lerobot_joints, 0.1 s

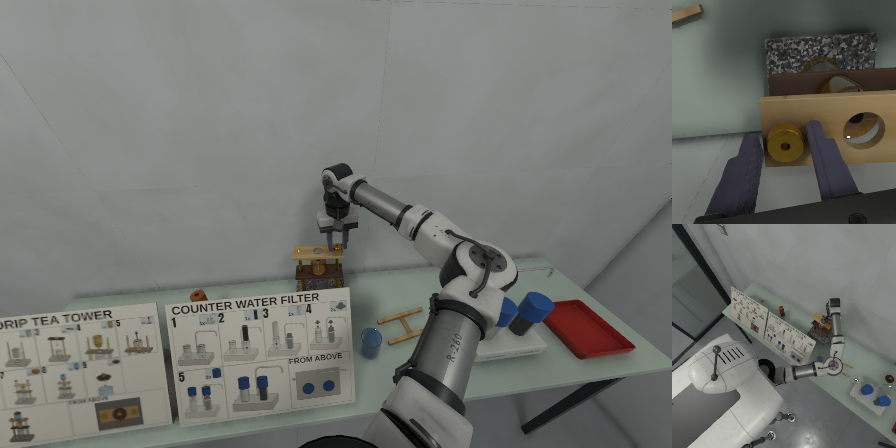R joints 44 97 -83 89 -83 98 -149, 793 10 249, 0 -1 -100, -26 96 0, 35. Torso joints 672. Base. Camera 258 2 701, 82 2 -57, 2 -100 0
{"j1.pos": 43.7, "j2.pos": 97.4, "j3.pos": -82.8, "j4.pos": 88.9, "j5.pos": -82.7, "j6.pos": 97.6, "j7.pos": -149.1, "grip.pos": 31, "t1.pos": 671.9, "forward.pos": 0.0, "left.pos": 0.0, "turn_left.pos": 0.0}

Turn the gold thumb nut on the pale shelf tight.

{"j1.pos": 43.7, "j2.pos": 97.1, "j3.pos": -82.7, "j4.pos": 89.0, "j5.pos": -83.1, "j6.pos": 97.7, "j7.pos": -155.7, "grip.pos": 0, "t1.pos": 671.9, "forward.pos": -0.1, "left.pos": 0.1, "turn_left.pos": 0.0}
